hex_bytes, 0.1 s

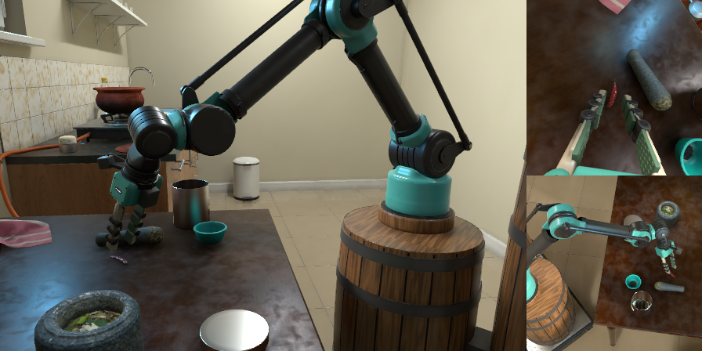R -292 328 775, -36 90 24, 55 0 83, 32. Camera 385, 0 24 97, 100 0 0

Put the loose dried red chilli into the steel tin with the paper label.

7DE809889800800800B95
